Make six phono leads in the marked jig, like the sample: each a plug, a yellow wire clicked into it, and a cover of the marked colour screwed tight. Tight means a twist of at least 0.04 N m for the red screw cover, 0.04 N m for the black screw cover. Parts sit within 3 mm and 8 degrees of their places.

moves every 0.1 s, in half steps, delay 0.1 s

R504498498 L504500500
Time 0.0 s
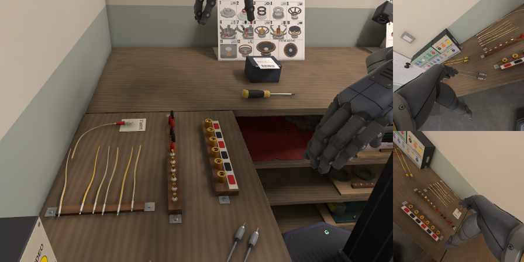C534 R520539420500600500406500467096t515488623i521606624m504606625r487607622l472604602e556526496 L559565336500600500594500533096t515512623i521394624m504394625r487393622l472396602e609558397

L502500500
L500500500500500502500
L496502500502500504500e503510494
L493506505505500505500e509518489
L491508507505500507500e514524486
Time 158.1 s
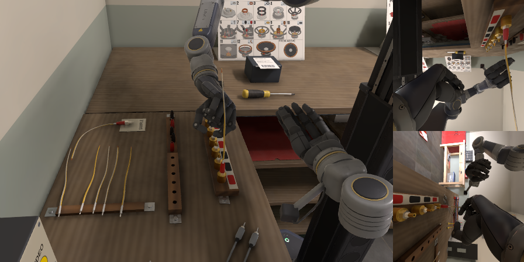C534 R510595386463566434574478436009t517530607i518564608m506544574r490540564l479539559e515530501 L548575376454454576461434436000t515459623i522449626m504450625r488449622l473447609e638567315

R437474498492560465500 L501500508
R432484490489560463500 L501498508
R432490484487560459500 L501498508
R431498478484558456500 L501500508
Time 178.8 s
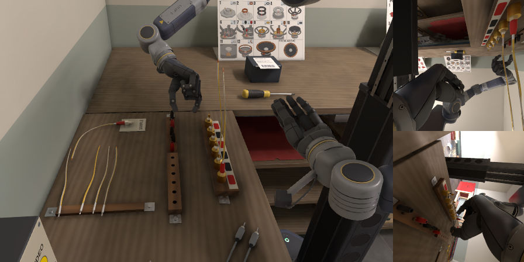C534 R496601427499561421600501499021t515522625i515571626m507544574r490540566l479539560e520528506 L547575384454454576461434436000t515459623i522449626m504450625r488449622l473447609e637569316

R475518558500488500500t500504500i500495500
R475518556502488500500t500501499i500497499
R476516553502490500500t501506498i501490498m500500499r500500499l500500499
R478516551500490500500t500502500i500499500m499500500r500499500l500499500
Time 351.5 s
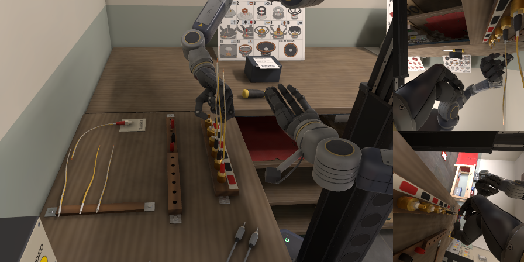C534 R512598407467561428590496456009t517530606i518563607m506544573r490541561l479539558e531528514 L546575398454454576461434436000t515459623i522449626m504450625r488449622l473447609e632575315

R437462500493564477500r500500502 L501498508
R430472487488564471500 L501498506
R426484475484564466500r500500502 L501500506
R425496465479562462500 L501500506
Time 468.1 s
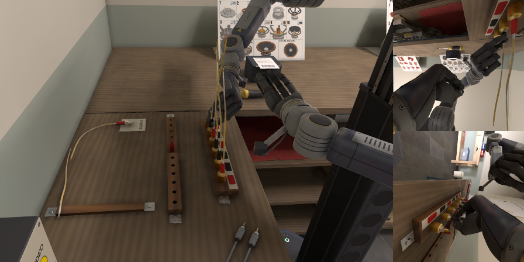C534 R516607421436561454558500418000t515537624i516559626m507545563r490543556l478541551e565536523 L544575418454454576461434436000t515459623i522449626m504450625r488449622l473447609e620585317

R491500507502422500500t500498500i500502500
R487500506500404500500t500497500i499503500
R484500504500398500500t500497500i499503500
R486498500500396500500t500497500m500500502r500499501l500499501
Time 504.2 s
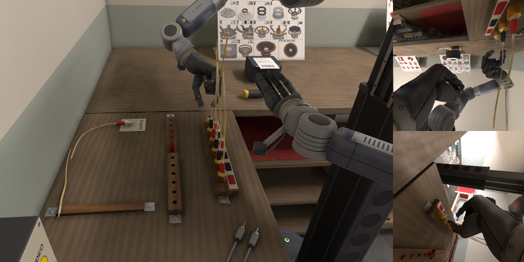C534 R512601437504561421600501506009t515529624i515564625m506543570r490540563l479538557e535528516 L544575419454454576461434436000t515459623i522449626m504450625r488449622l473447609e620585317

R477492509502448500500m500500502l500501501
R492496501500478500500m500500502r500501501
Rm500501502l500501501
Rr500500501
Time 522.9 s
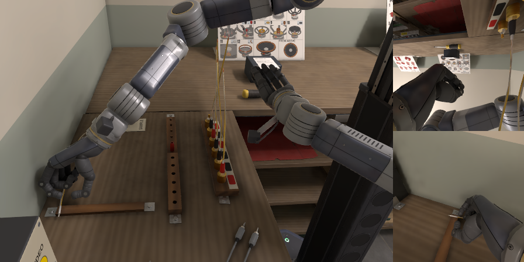C534 R438617355495589454400492496007t518532606i518563608m506543574r490540566l478539560e498549448 L542575429454454576461434436000t515459623i522449626m504450625r488449622l473447609e612590321

R504500501503512496500
R504498501502508498500
hold
hold
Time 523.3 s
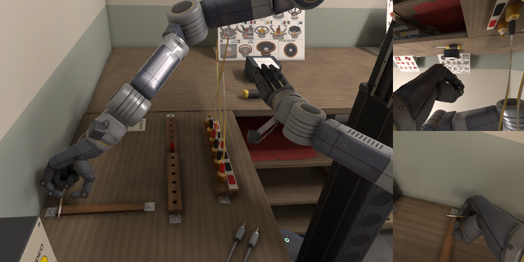C534 R438618355494591458400496506006t518532606i518562608m506543574r490540566l478539560e498548444 L542575429454454576461434436000t515459623i522449626m504450625r488449622l473447609e612590321

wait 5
R502498502
hold
hold
R502498502
hold
Rt500498500i500502500
R497504492500502502500
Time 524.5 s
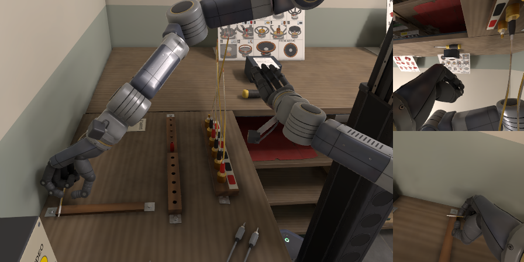C534 R438617356494591458400496506006t518532606i518562608m506543574r490540566l478539560e498548444 L542575429454454576461434436000t515459623i522449626m504450625r488449622l473447609e612590321

R496510484500504504500
R498516484500504504500
R499518488500504502500
R499514492500504502500
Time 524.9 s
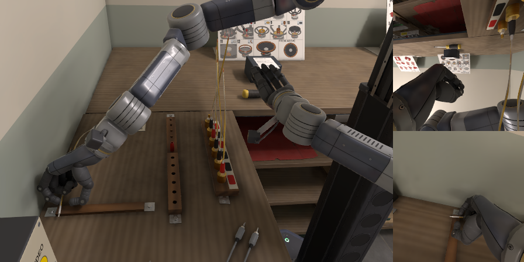C534 R437620353491591459401494509009t518530606i518564608m506543574r490540566l478539560e499550440 L542575429454454576461434436000t515459623i522449626m504450625r488449622l473447609e612590321

R500510498
R502508500
hold
R508502501500498498500
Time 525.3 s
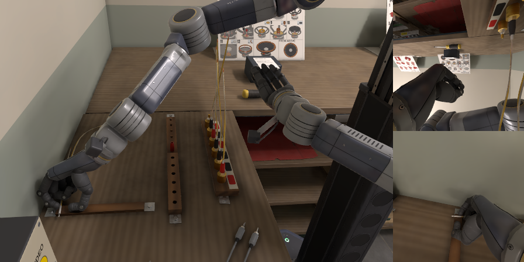C534 R437622352490591459401493510008t518530606i518564608m506543574r490540566l478539560e500551438 L542575429454454576461434436000t515459623i522449626m504450625r488449622l473447609e612590321

R514502502500496496500
R521502503500492496500t499498501
R525500505500488496500e495494521
R529500506500486496500t499498502
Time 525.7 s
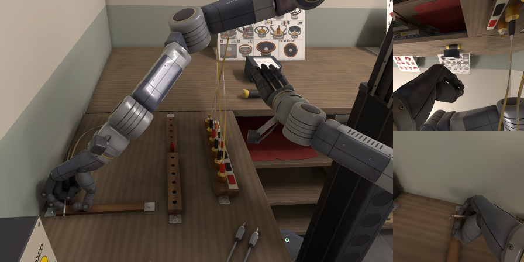C534 R440623352494591459400496506008t518531605i518564608m506543574r490540566l478539560e499552440 L542575429454454576461434436000t515459623i522449626m504450625r488449622l473447609e612590321

R527500507500486496500t499498502
R521500505500490498500
R514500502500492500500
R506492503500494500500t499498501
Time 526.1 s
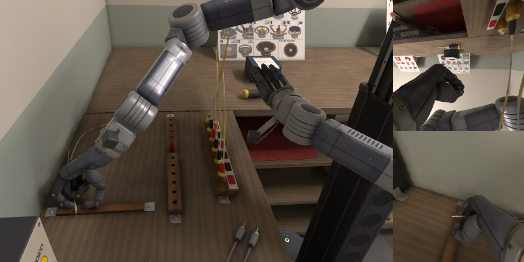C534 R445622353499591458400498497008t518530607i518564608m506543574r490540566l478539560e498551445 L542575429454454576461434436000t515459623i522449626m504450625r488449622l473447609e612590321

R500484504500494498500
R489480511500490498500
R482482518500486498500t500501499
R482486520500486498500
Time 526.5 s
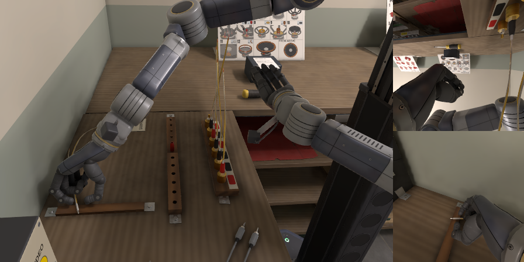C534 R444620355503591458400499491010t517529607i518564608m506543574r490540566l478539560e498549447 L542575429454454576461434436000t515459623i522449626m504450625r488449622l473447609e612590321

R486486516500488498500
R491490509500492498500e497484504
R497494504500496500500
R500496502
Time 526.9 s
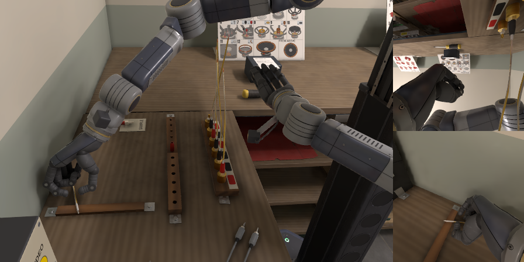C534 R441618358508591459401501483009t517530607i518564608m506543574r490540566l478539560e497546450 L542575429454454576461434436000t515459623i522449626m504450625r488449622l473447609e612590321

hold
hold
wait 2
R505504495500490502500i500499499
R509508489499482504500t501506498i501494498m500500499r500501499l501500499
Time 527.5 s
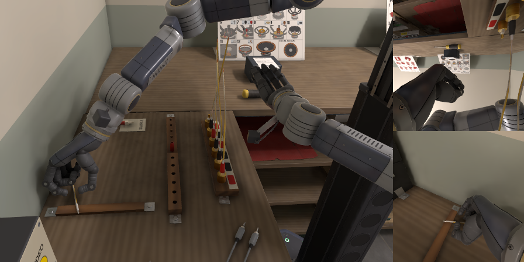C534 R441617358508591459402500482009t517530607i518564608m506543574r490540566l478539560e497545450 L542575429454454576461434436000t515459623i522449626m504450625r488449622l473447609e612590321

R510510485499478504500t500503500i500497500m500501500r500501500l501500500
R508512485499478504500t501505498i501495498m500500499r500500499l500500499
R507514491498486502500t501511495i502490495m500500497r500500497l500500498
R504516498t500499500i500499500m500500501r500500501l500500501
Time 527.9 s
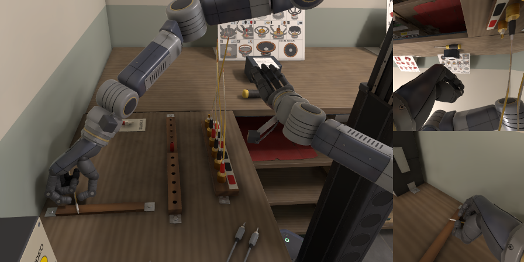C534 R442620355512591460406497467001t518535605i519558606m506544573r490540565l479539559e497547449 L542575429454454576461434436000t515459623i522449626m504450625r488449622l473447609e612590321

R502512502t499496503i498504503l500500501
R502508502t499494503i498506503m500500502
R502504502
hold
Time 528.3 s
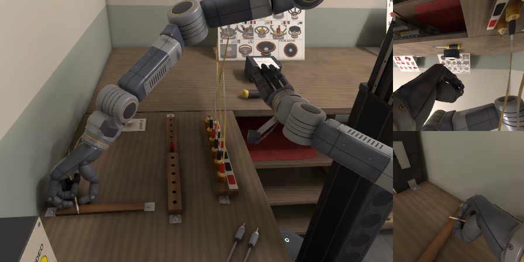C534 R442623354512591459406497466003t517534606i518559607m506544574r490540566l479539559e498549448 L542575429454454576461434436000t515459623i522449626m504450625r488449622l473447609e612590321

Ri500501501
Rt500499501
Rt500503501i500497501
Rt500504501i500496501
Rt500504500i500495500
Rt500503500i501495500
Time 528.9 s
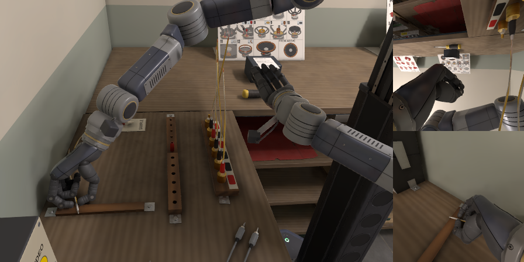C534 R442623355512591459406497466000t517537606i518557608m506543574r490540566l479539559e498549448 L542575429454454576461434436000t515459623i522449626m504450625r488449622l473447609e612590321

Ri501495500
hold
Rt500503500
Rt500500499i500498499r500500499
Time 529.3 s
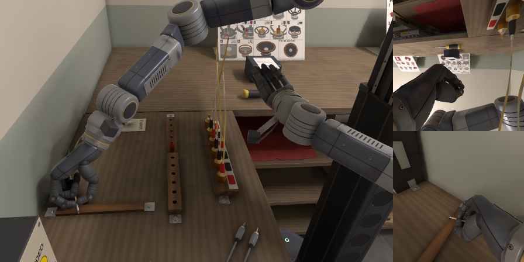C534 R442623355512591459406497466000t517538606i519553608m506543574r490540566l479539559e498549448 L542575429454454576461434436000t515459623i522449626m504450625r488449622l473447609e612590321

Rt501503498i501496497m500500497r500500497l500500498
Rl501500497
Rt501504498i501495497m500500497r500500497
Rt500504498m500500497r500500497l501501497
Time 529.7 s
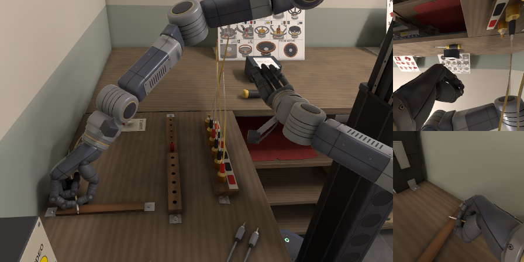C534 R442623355512591459406497466000t518538606i520552608m506543571r490540564l479539557e498549448 L542575429454454576461434436000t515459623i522449626m504450625r488449622l473447609e612590321

Rm500500497r500500497
Rm500500497r500500497l500500498
R504498500m500500497r500500497l500500498
R504492500
